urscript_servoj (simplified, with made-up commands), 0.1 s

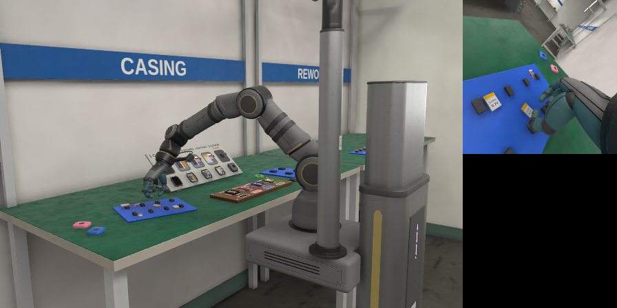R joints -22 35 -12 83 50 61 -98, 510 212 33, 0 0 -100, 7 100 0, 10, tips 14 23 90, 14 55 92, 6 36 62. Torso joints 418. Base. Camera -472 998 364, 64 -76 -15, -77 -64 -2
servoj([-0.3809, 0.6142, -0.2129, 1.4462, 0.8704, 1.0716, -1.7100])
rq_move(224)
set_thumb([0.014, 0.023, 0.090])
set_index([0.014, 0.055, 0.092])
set_middle([0.006, 0.036, 0.062])
set_torso([0.418])
set_base([0.000, 0.000, 0.0000])

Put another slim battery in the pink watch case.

servoj([-0.3794, 0.6193, -0.2097, 1.4560, 0.8753, 1.0603, -1.7214])
rq_move(222)
